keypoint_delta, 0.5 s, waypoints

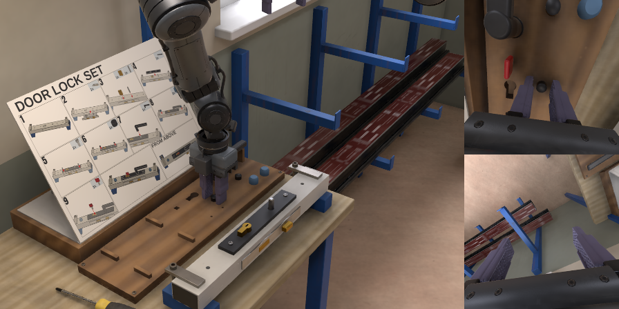R 124 494 1521, 0 100 0, -83 0 -55, 94. L -43 807 1162, 0 100 1, 81 0 -58, 28. Base. Camera 1719, 0 52 86, 100 0 0

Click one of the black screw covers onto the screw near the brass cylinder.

L500497500477501516522501484 B500500500
